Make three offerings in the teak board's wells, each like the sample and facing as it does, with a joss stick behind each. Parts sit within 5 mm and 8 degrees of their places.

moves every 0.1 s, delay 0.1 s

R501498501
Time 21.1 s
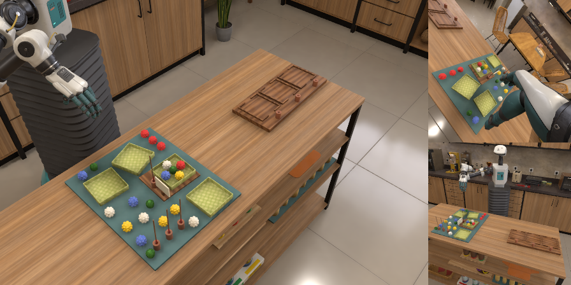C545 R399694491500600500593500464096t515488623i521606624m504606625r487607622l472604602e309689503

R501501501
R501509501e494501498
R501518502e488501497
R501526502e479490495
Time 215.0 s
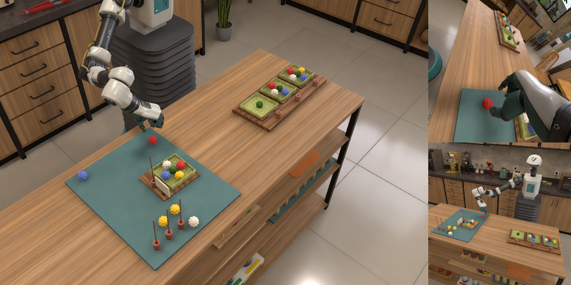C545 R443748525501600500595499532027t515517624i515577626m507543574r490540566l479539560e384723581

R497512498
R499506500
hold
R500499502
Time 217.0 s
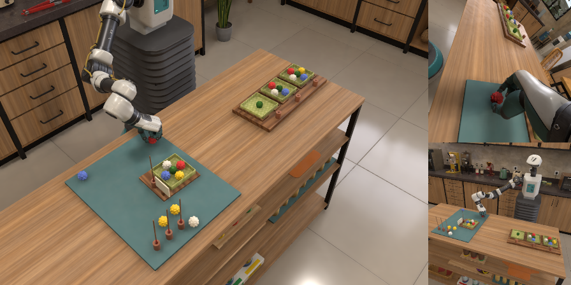C545 R442760524500600500595500532014t515525624i515565625m507543569r490540562l479540556e385727583

R517475501500498500500
R531478500500496500500i501492498m500500497r500501497l500500498
R545483500500495500500
R554486502500494500500
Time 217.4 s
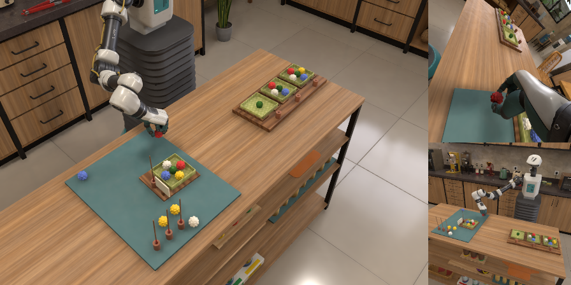C545 R451752523500600500593500536014t515525624i515565626m507543566r490541559l478541553e394726580

R556486505500493500500m500501499r500501499l500501499
R557486508500493500500
R556487511499493500500
R554489515499493500500
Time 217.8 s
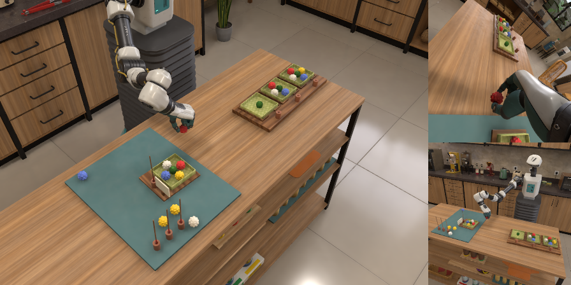C545 R475747525500600501590500544014t515525624i515565626m507544564r490542558l478541552e421722580

R555489519499492500500
R553491522500492500500
R552492526500493500500
R549495530500493500500
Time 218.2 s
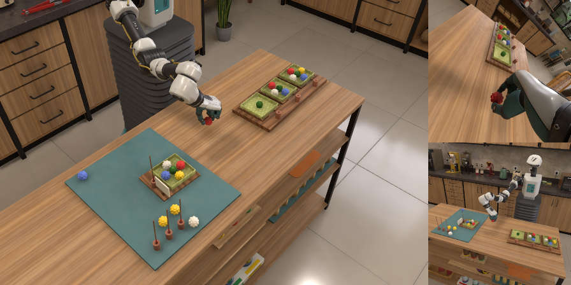C545 R498744533500600501584500554014t515525624i515565626m507544564r490542557l478542552e441714583

R548496533499492499500
R546497537499492499500
R543498540500493500500
R540500542500493500500
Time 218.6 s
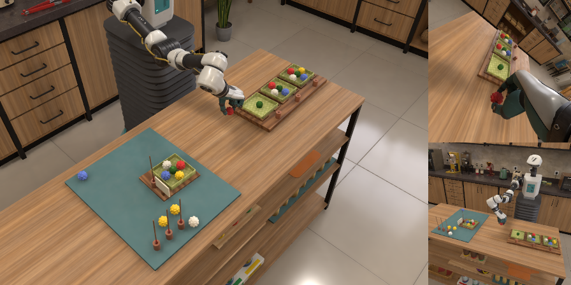C545 R517743546500600500577500563014t515525624i515565626m507544564r490542557l478542552e455708591

R537502544500493500500
R535502547500493500500
R532503548500493500500
R527508545500494499500
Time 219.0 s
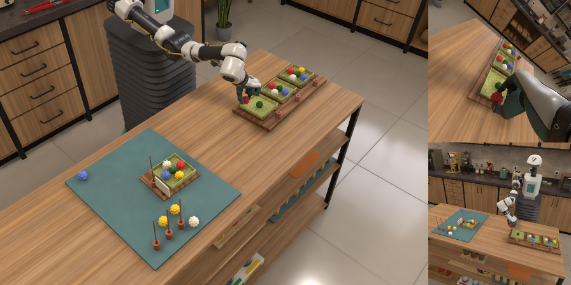C545 R533744564500600501571500571014t515525624i515565626m507544564r490542557l478542552e465707600

R521514538500495499500t502508499r499501500
R512520525
R505523512
R500520503
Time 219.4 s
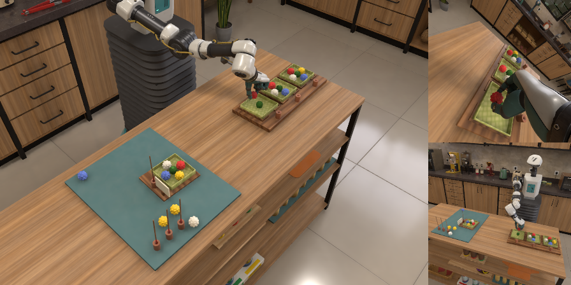C545 R541751577500600500566500575014t516525624i515565626m507544564r490542557l478542552e470711609

R499514501
R499507501
R500504502
hold
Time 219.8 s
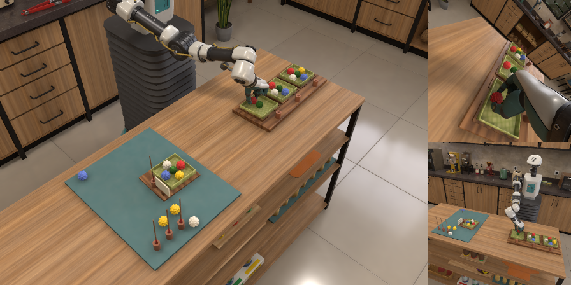C545 R541757577500600501566499575014t516525624i515565626m507544564r490542558l478542552e469713610

hold
R499498501
Rt500507499
hold
hold
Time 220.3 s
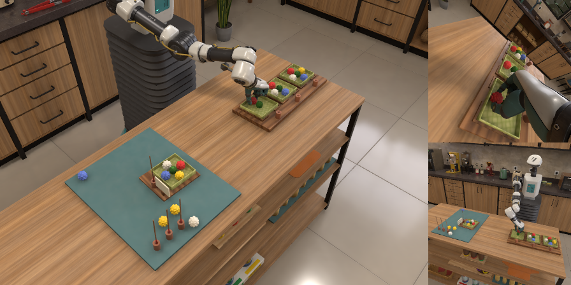C545 R541758577500600501566499575014t516525625i515565626m507544564r490542558l478542552e469713610

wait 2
R498498501
hold
R499498502
hold
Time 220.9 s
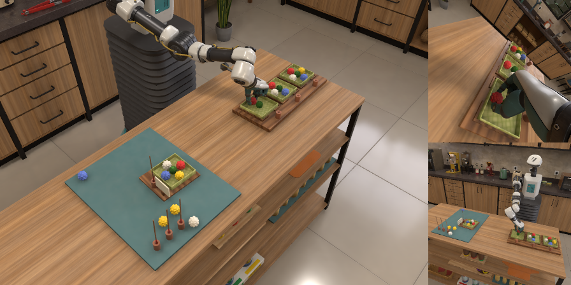C545 R541758577500600501566499575014t516525625i515565626m507544564r490542558l478542552e469713610

Rt500504499i501496499
R499499502t500499500i500499500
R499500502t500498500i500502500
Rt500496500i500504500
R500496502t500491500i500512500m500500502r500500502l500500502
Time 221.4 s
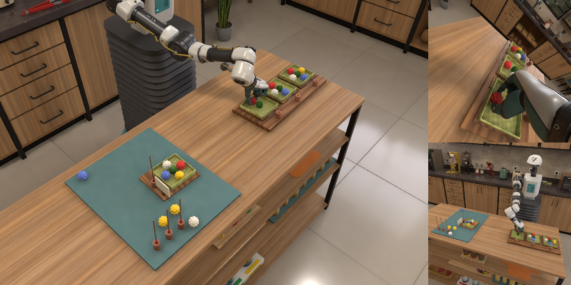C545 R540758577500600501566499575017t516523625i515566626m507544564r490542558l478542552e469714610

R500492502t500493500m500499506r500500503l501498503
R498484500t500497500i500506500m499500506r500498506l500499502
R496475497500501500500m499500506l501498503
R488473488500505500500m500500504r500500502l501498503
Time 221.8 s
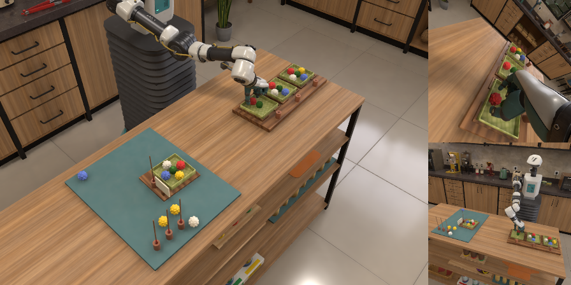C545 R540756577500600501566499575029t516516625i515577626m507544570r490542561l478540555e469713610

R476479474499510500500t499501500r500500502
R465489464500513501500r500500502l500500502
R460492460500514501500m500500501
R459493460500515500500
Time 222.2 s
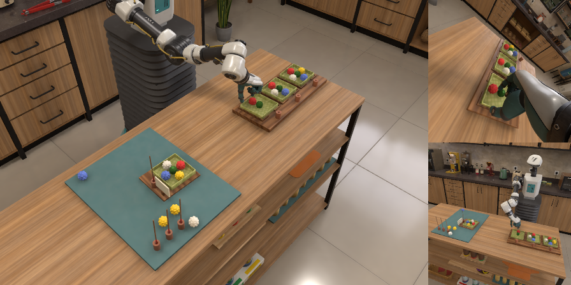C545 R532747568500600500575500566028t515517625i515577626m507544573r490541565l479538558e464717605

R459493461500516500500l500500501
R458493462500516500500
R457494463500515500500
R456495462500516500500
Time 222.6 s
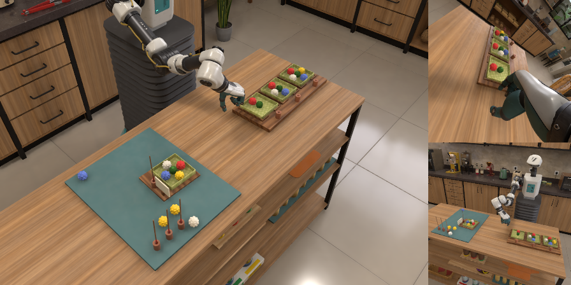C545 R515745551500600500588500548028t515517625i515577626m507543574r490541566l478539559e451723596

R456495464500516501500
R455494465500516501500
R454495466500516500500
R452496466499516500500
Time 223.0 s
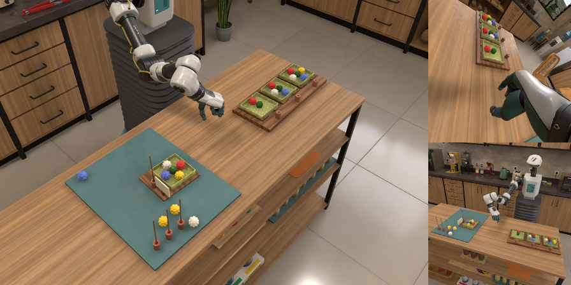C545 R496744535500600500596500527028t515517625i515577626m507544574r490541566l478539559e436726588

R452497467499516500500
R452497469500516500500
R451498470500516500500
R450498471500516500500
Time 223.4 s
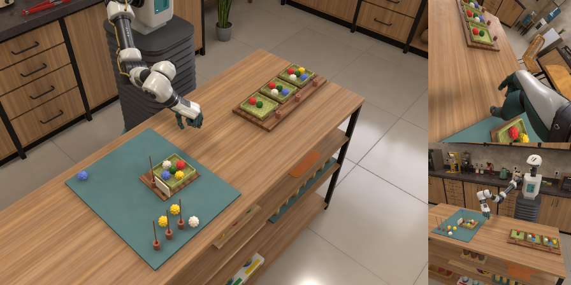C545 R476743520500600500600500504028t515517625i515577626m507544574r490541566l478539559e419726581

R451499472500516500500
R449499473500516501500
R448500474500516501500
R448501476499515500500
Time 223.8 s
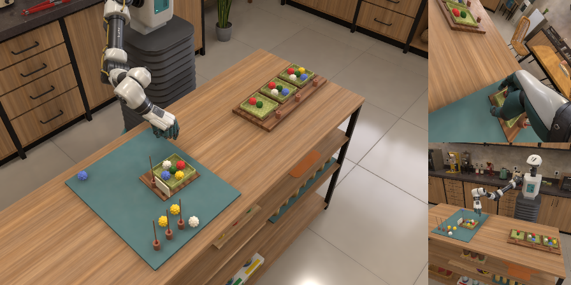C545 R455743508500600501598500481028t515517625i515577626m507544574r490541566l478539559e403723578

R448502476499516500500
R448502478500516500500
R447502479500516500500
R446502480499516500500
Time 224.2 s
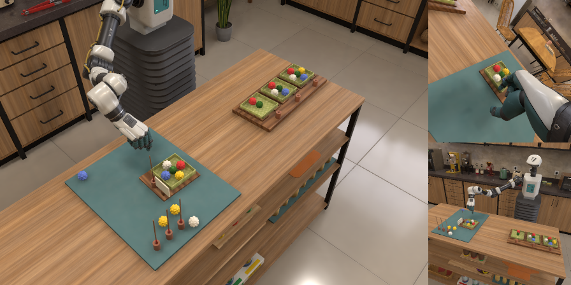C545 R433745497500600501591500459027t515517625i515577626m507544574r490541566l478539559e387719577

R445503481499516500500
R445504482500515501500
R445504483500515501500
R447503485500515500500
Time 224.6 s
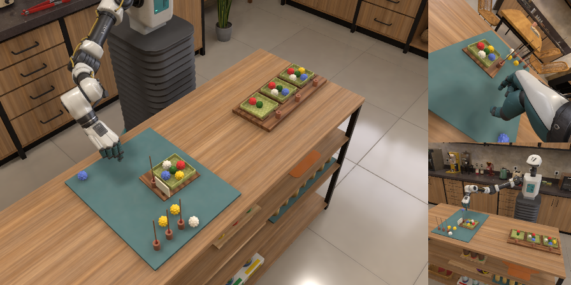C545 R411747488500600501580500439027t515517625i515577626m507544574r490541566l478539559e376713578

R451503487499514500500
R460505491499511500500
R471508495500508501500
R482508498500505501500
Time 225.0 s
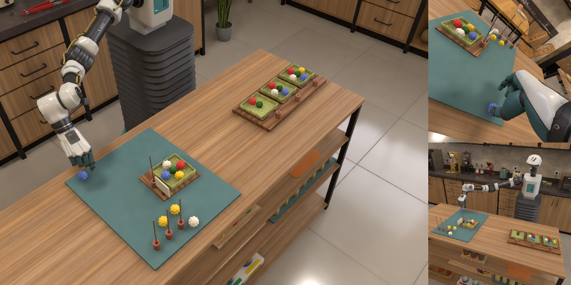C545 R390749482500600500566500425027t515517625i515577626m507544574r490541566l478539559e372709578

R493506500
R497503502
hold
hold
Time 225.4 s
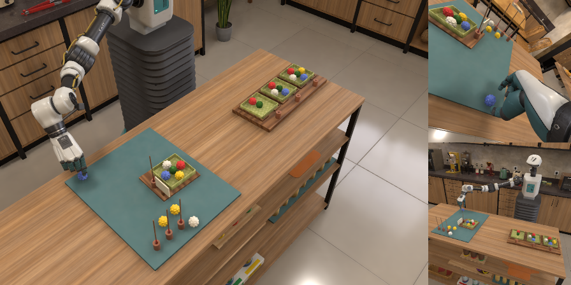C545 R385753480500600501563501422027t515517625i515577626m507544574r490541566l478539559e373709578

hold
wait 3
R502498504
hold
hold
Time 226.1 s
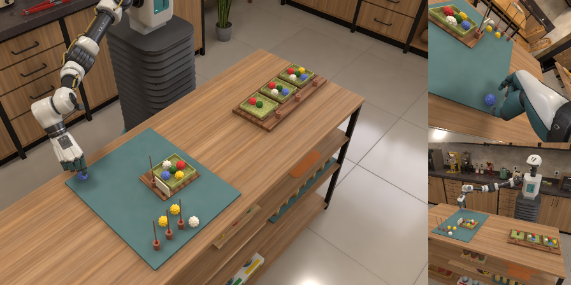C545 R386753481499600501563501423027t515517625i515577626m507544574r490541566l478539559e373709578

hold
R500511503499501499500t500506500i500493500
R500523504
R500522504t500506500i500493500
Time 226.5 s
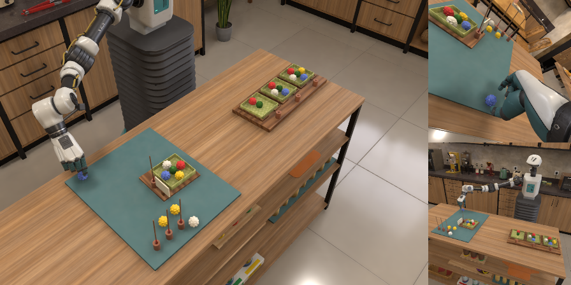C545 R386754481500600500563500422025t515519625i515575626m507543574r490541566l478539559e372710578

R500511503500501500500t500505500i500493500
Rt500505500i500493500
Rt500501499
Rt501505498i501494498m500500499
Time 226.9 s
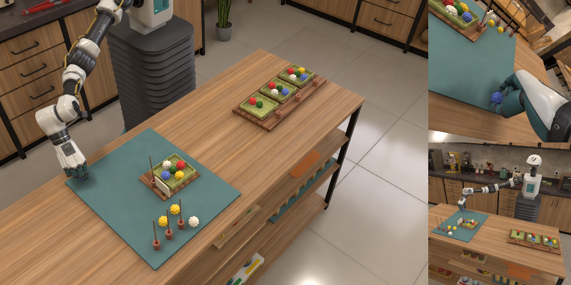C545 R386761481500600500562500421016t515525625i515567626m507543574r490541566l478539559e373712579

Rt501509498i501492497m500500497r500500497l501501498
Rl501501497
Ri501493498m500500497r500500497
Rm500500497r500500497l501501498
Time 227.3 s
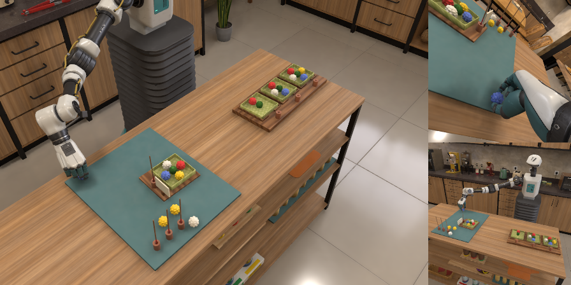C545 R386761481500600500562500421014t515526624i515565625m507544572r490541563l479539558e373712579

R500492503m500500497l501501498
R501486503m500500497r500500497l500500498
R505479505500498500500t500507498m500500497l500500498
R511476508500496500500m500500497r500501497l500500498
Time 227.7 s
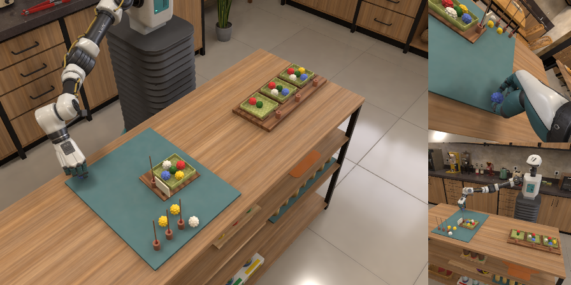C545 R386759481500600500562500421013t515527624i515565625m507544568r490541560l479540555e372711579

R523477513500492500500
R534481518500488500500
R542485522500485500500
R546487523500484500500
